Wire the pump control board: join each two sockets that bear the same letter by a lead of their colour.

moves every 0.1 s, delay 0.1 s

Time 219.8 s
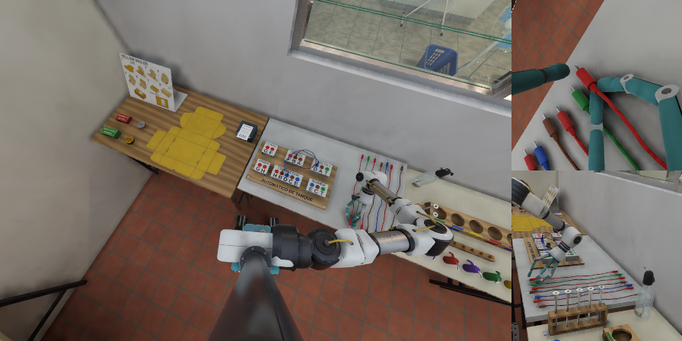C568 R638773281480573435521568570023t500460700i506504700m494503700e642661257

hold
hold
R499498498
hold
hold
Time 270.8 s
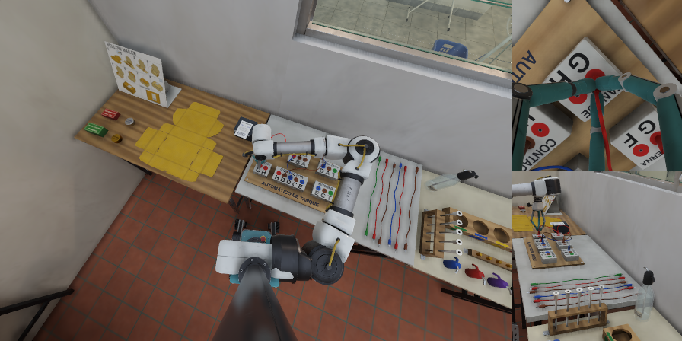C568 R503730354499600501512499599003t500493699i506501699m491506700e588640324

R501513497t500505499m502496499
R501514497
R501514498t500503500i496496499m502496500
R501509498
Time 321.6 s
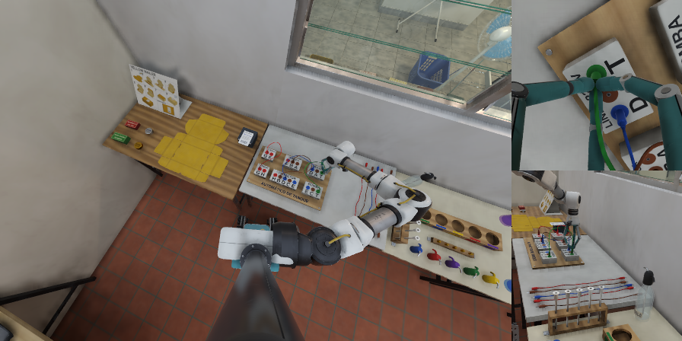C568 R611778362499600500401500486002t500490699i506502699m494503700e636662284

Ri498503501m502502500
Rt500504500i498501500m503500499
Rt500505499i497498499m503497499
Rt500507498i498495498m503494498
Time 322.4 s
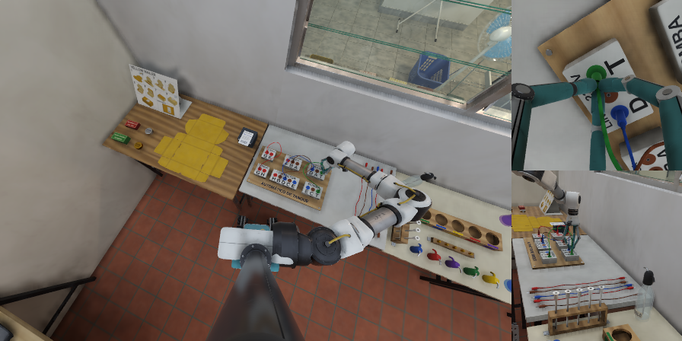C568 R611778362500600500401500486002t500493700i506505700m494505700e636662284

Rt500507498i498492498m502493499
Rt500508497i497492498m504492498
Ri495494498m505492497
Ri496500499m505498498
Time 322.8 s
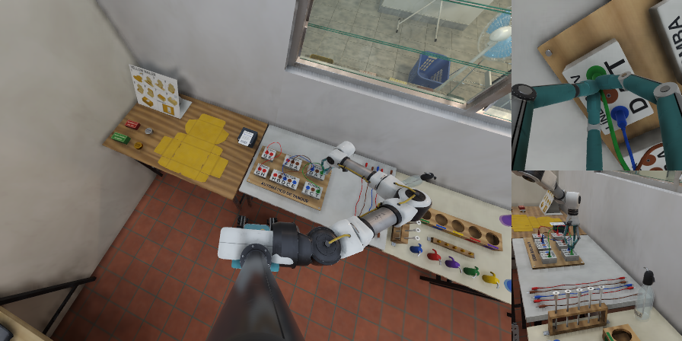C568 R611778362500600500401500486000t500497699i507500699m493499700e636662284

Rt500501499i497502499m503502499
Rt500499500i498503500m502503500
R498499499m502503500
R500501499i497502500m503505500
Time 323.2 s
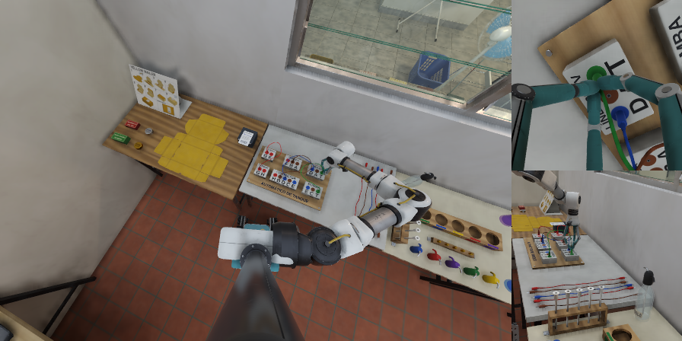C568 R611778362500600500401500486000t500496698i507502700m493501700e636662284

R501504499i496502499m504504499
R501506499i494503499m505504498
R500508498i493502498m505503498
R499510498i496501500m506503499
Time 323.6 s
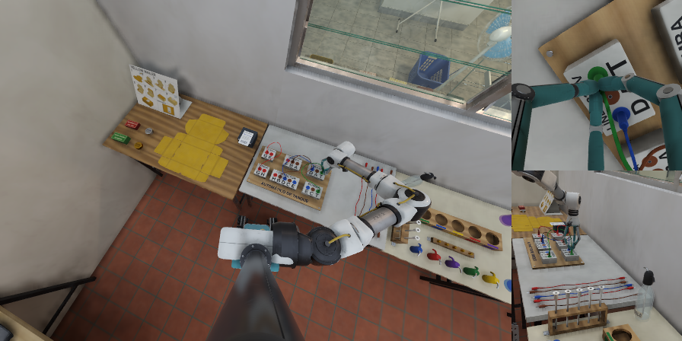C568 R612779363500600500401500486001t500496698i507504699m493503699e636662285

R499513497m506502499
R499515497m504502500
R500517496
hold
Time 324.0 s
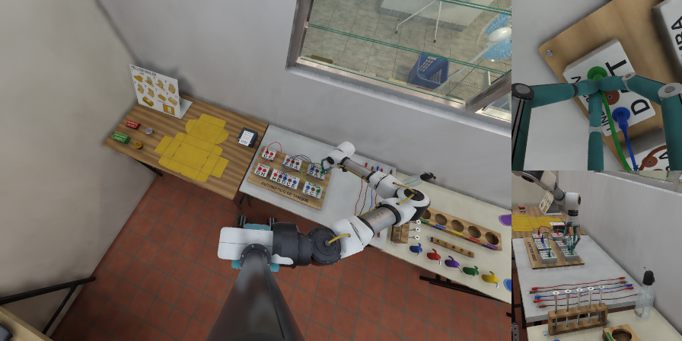C568 R613780364499600501401500486001t500495698i507503698m493502698e637663286

R500515497i497501501
R501510498
R501506498m502502501
R501505498499500499500
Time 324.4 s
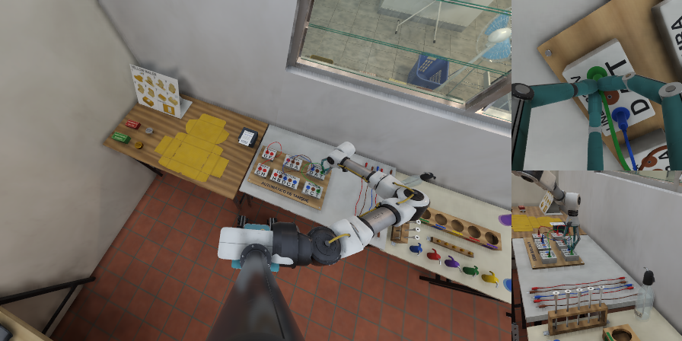C568 R613780364499600501401499486001t500495699i508503698m493502698e637663286

R500505498
Ri499500500
hold
hold
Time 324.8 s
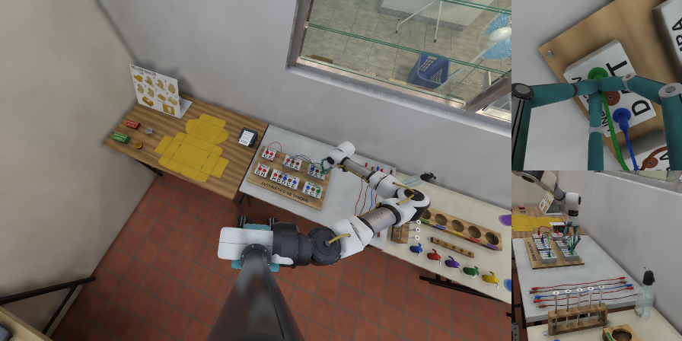C568 R613780363500600501401500486001t500495699i507504698m493503698e636663285

R499504498
R498503498
R498505497
R499509497
R499512496m501501501
R499515496
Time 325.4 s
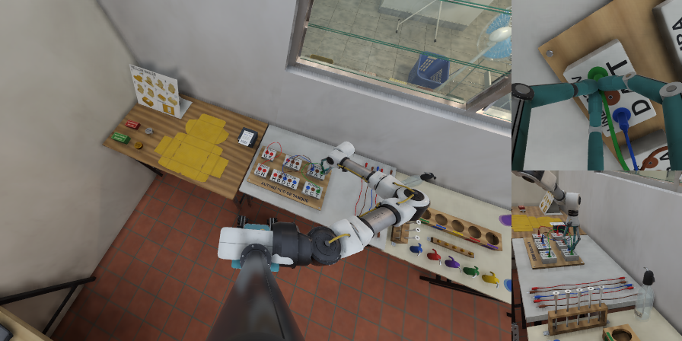C568 R612780363500600501401500486001t500495699i508503697m493502698e636663285

R499518495
R500520495i499501501
hold
R499514495
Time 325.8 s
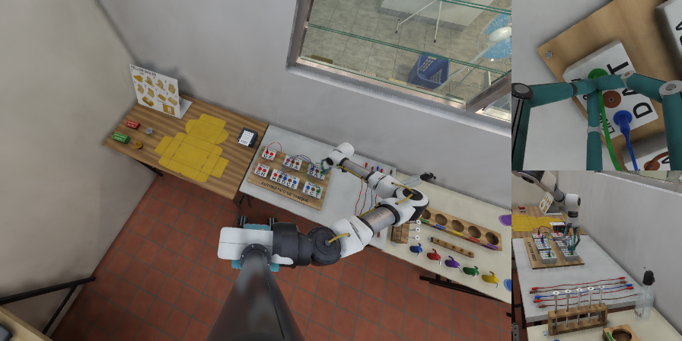C568 R613781363500600501401500486001t500494699i508500696m493500696e636663286

R499507496
R499499498
R499498498
hold
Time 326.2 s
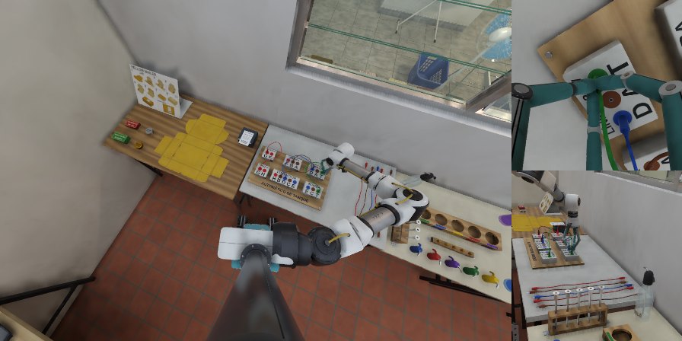C568 R613781363500600501401500486001t500494699i508500697m493500697e636663285

Ri498501500m501501500
Rm502500500
hold
R497499498
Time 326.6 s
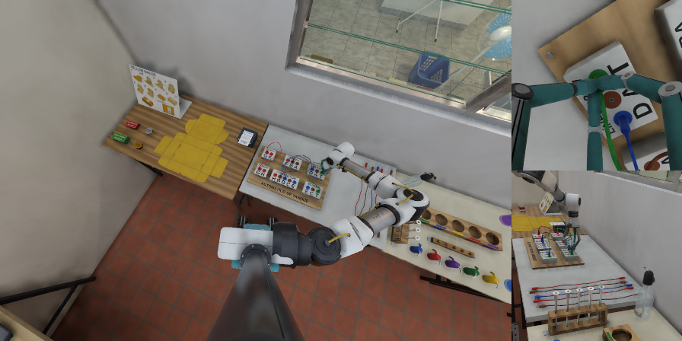C568 R612781362500600500401500486001t500494699i508501698m492501698e635663285

Rt500497499i503502499m497502499
hold
Rt500497499m498503499
Rt500495501i505503501m497503500
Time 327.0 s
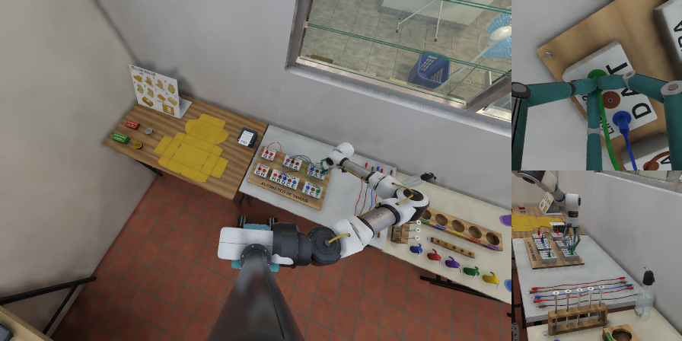C568 R611781362500600500401500486006t500492698i510503697m490502697e635663284

Rt500495501i503503502m495504502
Rt500495501m497503502
Rt500495500i500502501
Rt500495500i500501501m501501501
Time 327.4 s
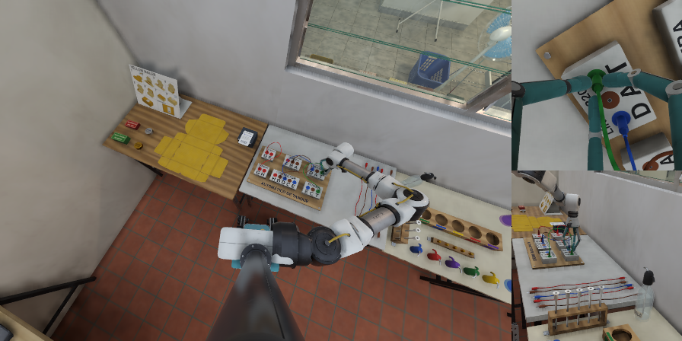C568 R611781362500600500401500486017t500486699i514506698m486506698e635663284

Rt500495500i500501501m501501501
Rt500494501
Rt500494500
Rt500494500
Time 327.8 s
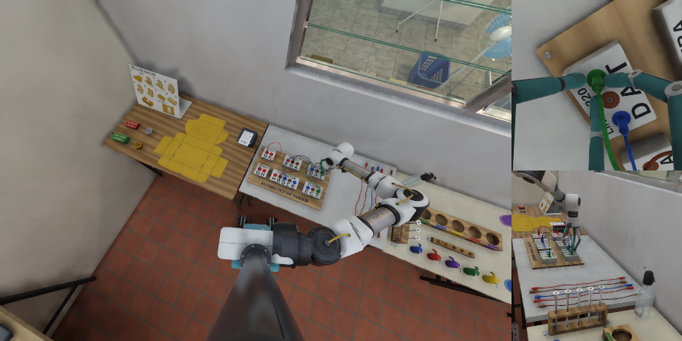C568 R612781362500600500401500486022t500479699i514507699m487507699e635663284

Rt500495500
Rt500494501
R499496499t500494501
R499486499t500494500
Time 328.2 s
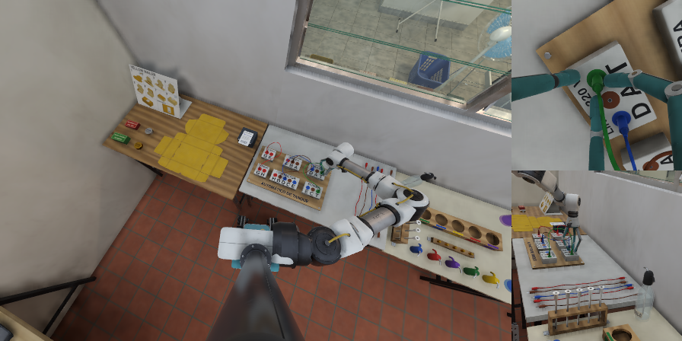C568 R612781362500600500401500486027t500472700i514507700m487507700e635663284

R499473499t500495500
R499457499t500495500e505486490
R498444499t500495500e506480488
R499435499t500496500
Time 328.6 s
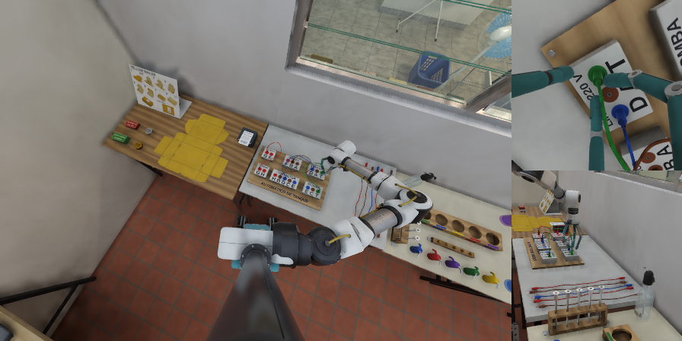C568 R612775362500600500401500486032t500464700i514507700m487507700e636661282

R498430499
R499428498
R499428497499501500500
R503431489499508500500
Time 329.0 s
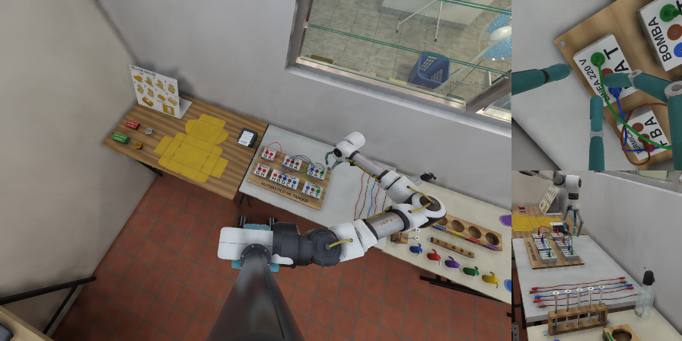C568 R612753362500600501401500486034t500461700i514507700m487508700e639655277

R508438479500517500500
R517459463500526500500
R524481449500531500500
R528500441499534500500
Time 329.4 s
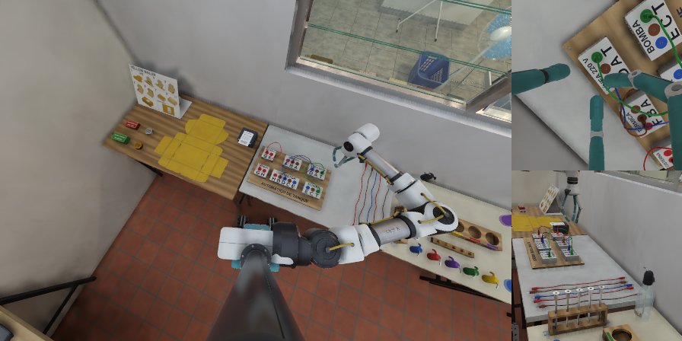C568 R614734356500600501400500502034t500460700i514507700m487508700e641651268

R529510439499535499500
R529515438499535499500
R528516438499535499500
R529516437499535500500e493507437
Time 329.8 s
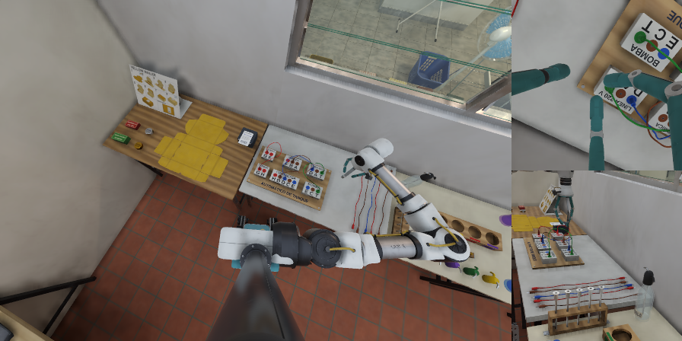C568 R624736338501600500408501540034t500460700i514507700m487508700e643653248

R529516437499535500500e490507437
R529516438499535500500e487508438
R528517438499536499500
R528520439499536499500
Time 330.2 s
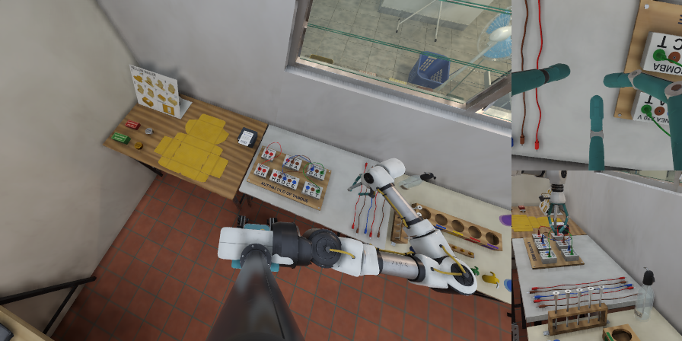C568 R634741318501600499431501572034t500460700i514507700m487508700e640656227

R528523440499535499500
R527527441499535500500e481502455
R526532444499535500500e482504462
R524539449499535500500e485506471
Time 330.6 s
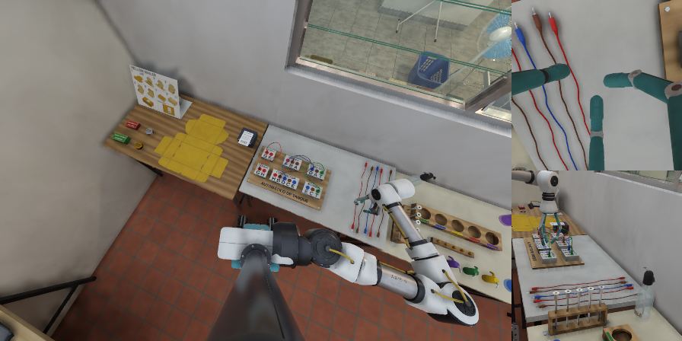C568 R644749298501600498465502594034t500460700i514507700m487508700e635656210

R522546454499535499500e489504480
R518553462499535499500e495506492
R514559470499535499500e500508501
R509561479499530500500e505512511
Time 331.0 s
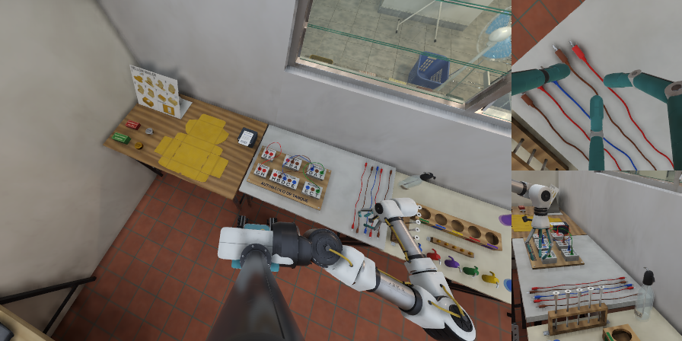C568 R652764283499600497505503600034t500460700i514507700m487508700e630658202

R505561487500524500500e512507524
R502554494500515499500e517496533
R500544497500508499500e519489539
R499527499e515490532
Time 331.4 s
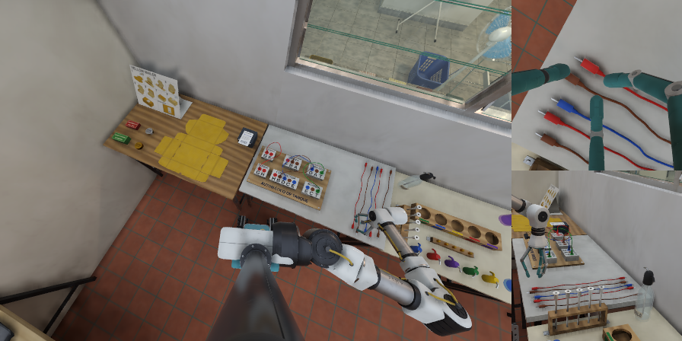C568 R655785278498600496534504594034t500460700i514507700m487508700e633660207

R499513500
hold
hold
hold
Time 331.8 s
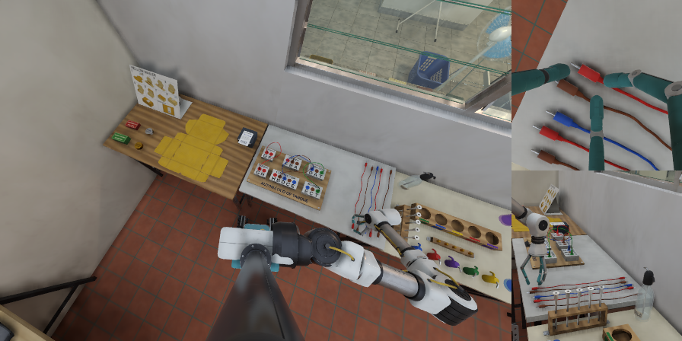C568 R655792277498600496537504593034t500460700i514507700m487508700e636657214

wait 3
R498498500
hold
hold
R499504501
R499510502e507498518
R499514502500501500500e508498522
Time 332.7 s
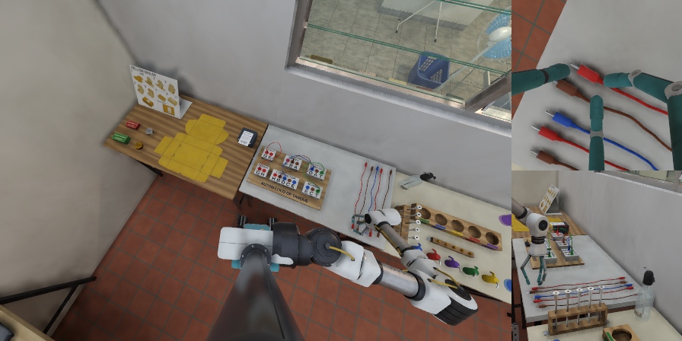C568 R655792277499600496537504593034t500460700i514507700m487508700e636657214

R499515502e509498526
R499512501e508498524
R499510500e506498520
Re505499516
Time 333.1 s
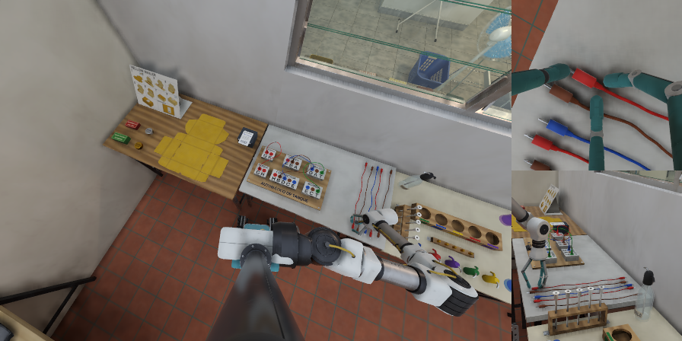C568 R655797278498600496538504593034t500460700i514507700m487508700e638655220

R498502500t500499499
hold
Rt500499499
hold
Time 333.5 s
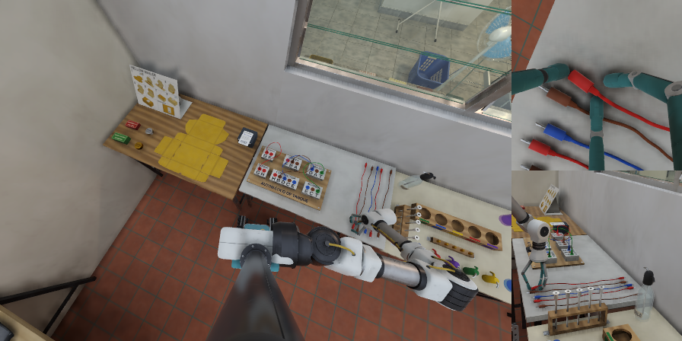C568 R655799278498600496538504593035t500460699i514507700m487508700e639655223

hold
Rt500501501
Ri497499501m503498501
Rt500502502
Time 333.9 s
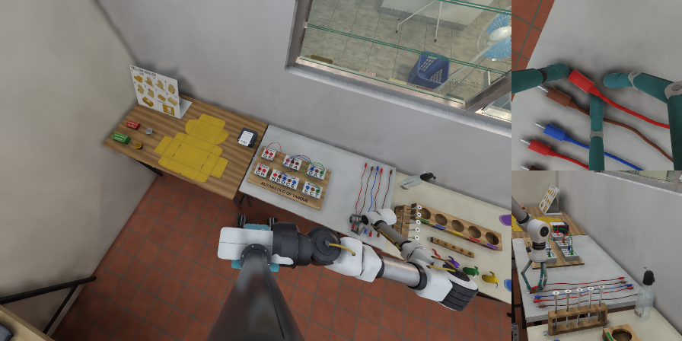C568 R655799278498600496538504593035t500459699i514507700m487508700e639655223

Rt500502501i496498500m504498500
Ri495498499m505497499
Rt500502499i495497499m505497499
Rt500500499
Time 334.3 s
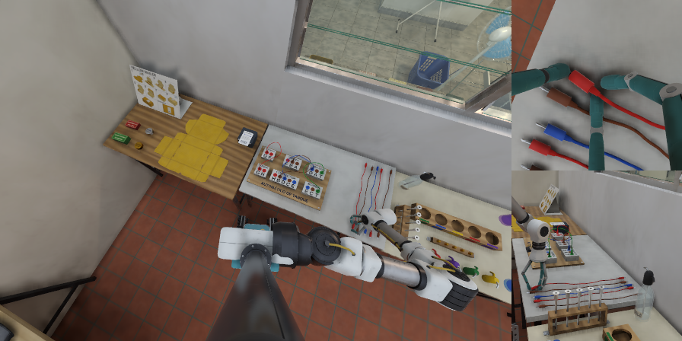C568 R655799278498600496538504593028t500460701i509505700m491505700e639655223

Rt500498499
Rt500497499
hold
Rt500500499
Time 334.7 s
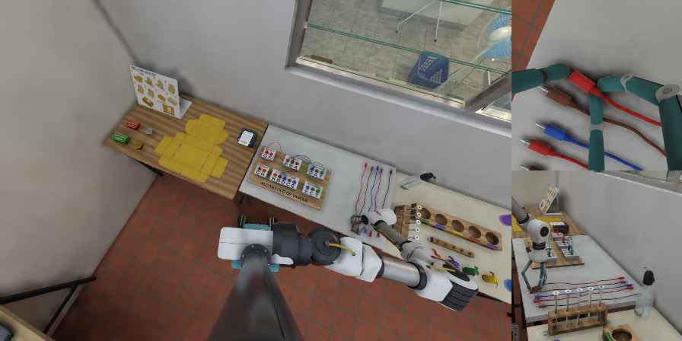C568 R655799278498600496538504593024t500459699i506503699m494503699e639655223

Rt500501500
Rt500501501
Rt500501501
hold
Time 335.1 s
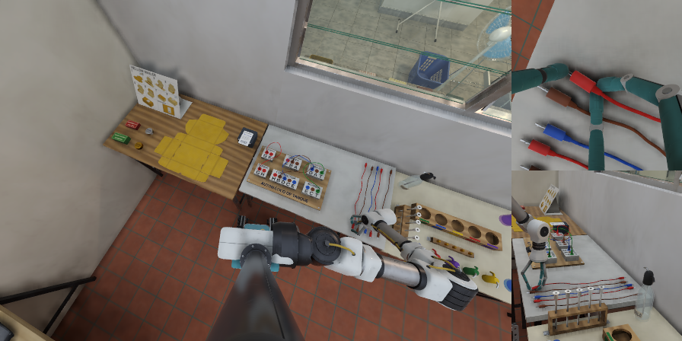C568 R655799278498600496538504593023t500459699i506503699m494503699e639655223

Rt500502501i499500500
R499498500499500500500
R500498501493500503500
R501498503486500506500t500501499e511503545
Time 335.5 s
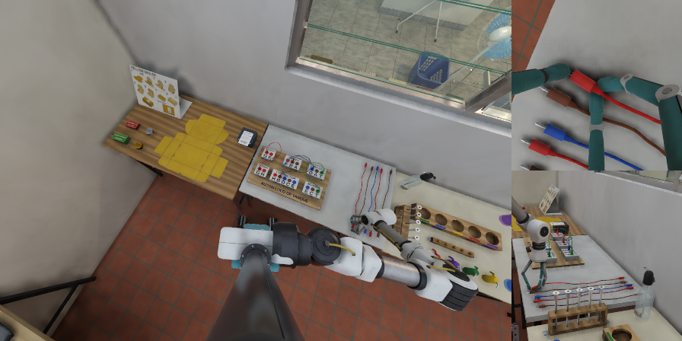C568 R655799278498600496538504593023t500460700i506503700m494503699e639655223

R501497505480500508500t500500499
R500498507477500509500t500499499
R499498507477500509500t500499500
R499498506477500510500e500521571
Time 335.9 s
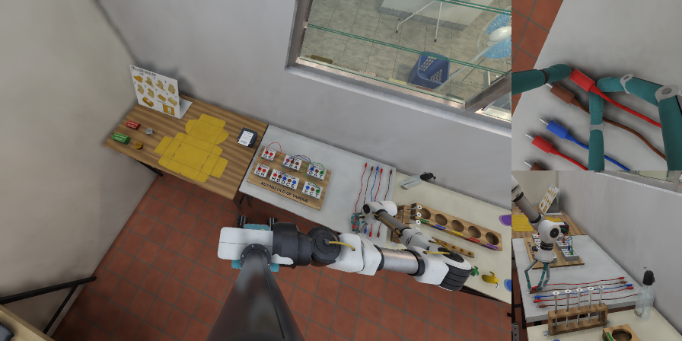C568 R655799278491597478537524590022t500461699i506503700m494503700e642656237

R499498505477500510500
R498499505476500510500
R499499505476500510500
R499499505478500509500
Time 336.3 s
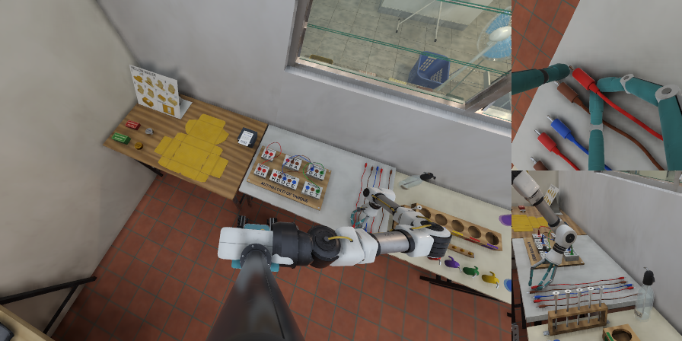C568 R655799278481586453533550580023t500460699i506504700m494503700e641663258

R498499503485500506500
R497498501492500503500
hold
hold
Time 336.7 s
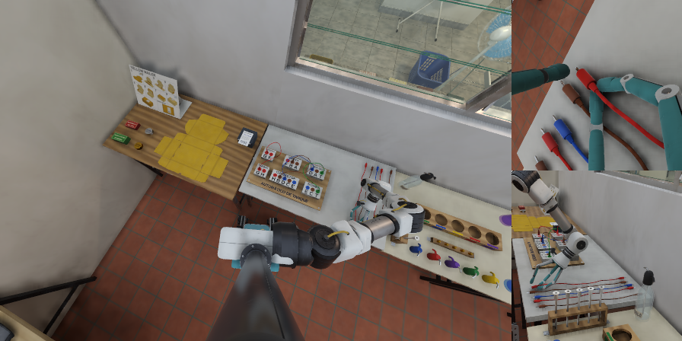C568 R655798277474574438528567568023t500460699i506504700m494503700e637672274

hold
hold
hold
hold
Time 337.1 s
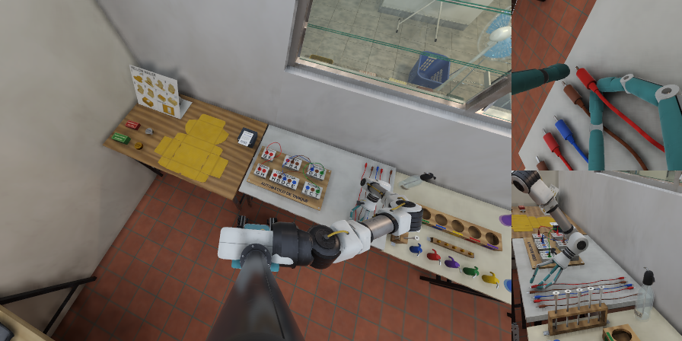C568 R655798278474573437528568568023t500460699i506504700m494503700e636672275

Rt500503501
Rt500502501
Rt500503501
Rt500504501
Rt500504501
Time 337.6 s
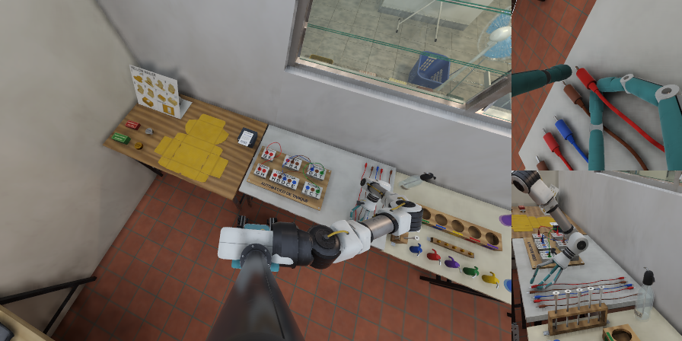C568 R655798278474573437528568568021t500463700i506504700m494503700e636672275

Rt500505500
Rt500506500
Rt500506500
Rt500505500
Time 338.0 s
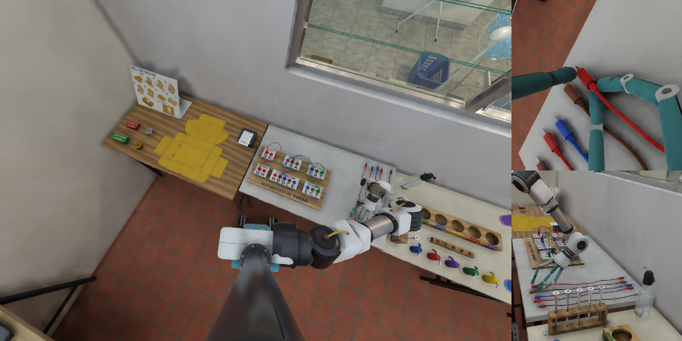C568 R655798278474573437528568568016t500469701i506504700m494503700e636672275

Rt500506500
Rt500506500
Rt500506499
Rt500506499
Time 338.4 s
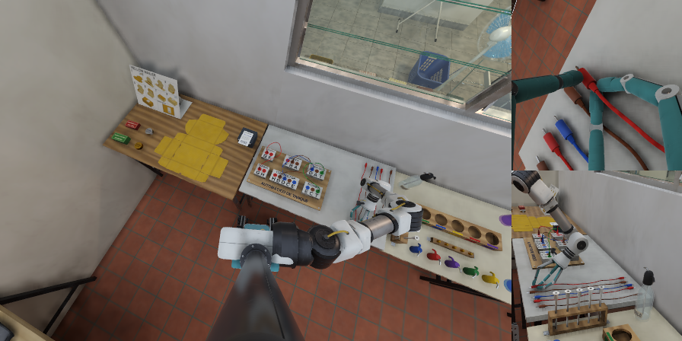C568 R655798278474573437528568568011t500477701i506504700m494503700e637672275

Rt500506499
Rt500505500i499499500
Rt500505500i499498500m501500500
R499497498t500506499i499497499
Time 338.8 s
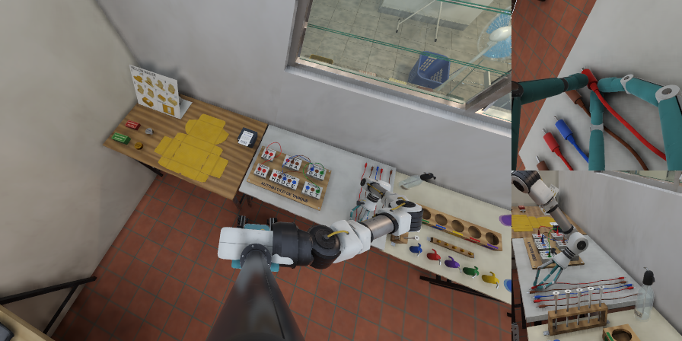C568 R655798278474573437528568568008t500483700i506504700m494503700e637672275

Rt500508498i498496499
Rt500508497i498495498m501498499
R498497498t500508498i497494498m501497499
Rt500508497i497493497m501495498
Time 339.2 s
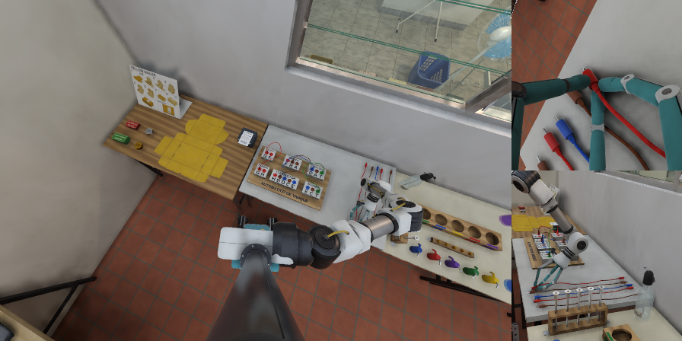C568 R655798277474573437528568568007t500486700i506505700m494505700e637672275

hold
hold
hold
hold
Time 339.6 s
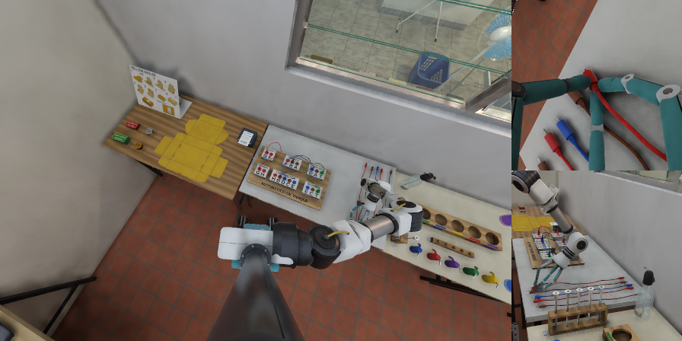C568 R655798277474573437528568568006t500486700i506504699m494504699e637672275

R499489499
R499478499
R499461499
R498451498
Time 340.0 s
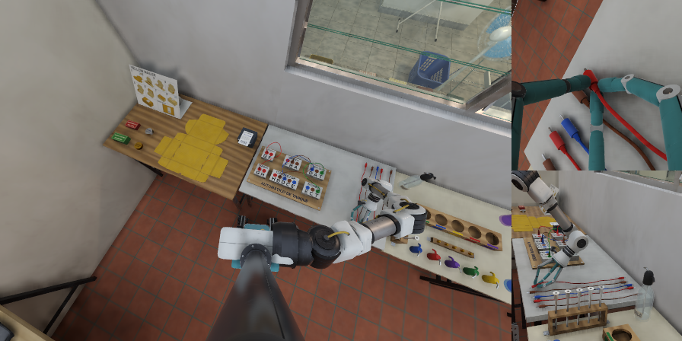C568 R655794277474573437528568568006t500486700i506504699m494504699e637671273

R498459498
hold
hold
hold
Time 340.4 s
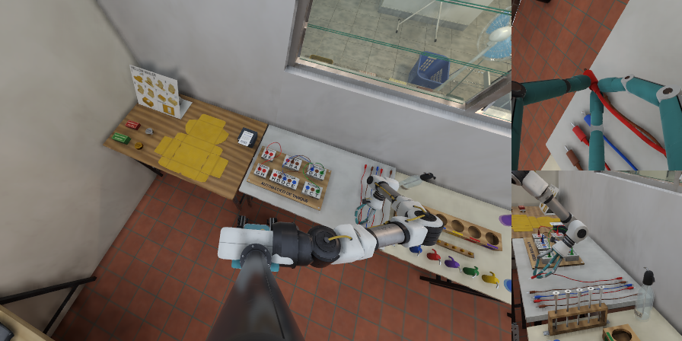C568 R655783278474574437528568568006t500486700i506504699m494504699e641664265

hold
hold
hold
hold
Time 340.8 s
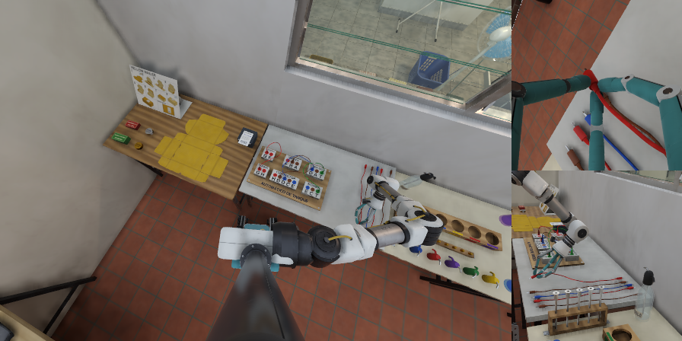C568 R655783277474573437528568568006t500486700i506504699m494504699e641664264

R502484506
R505470514
R509455523502500499500
R511445528503500498500
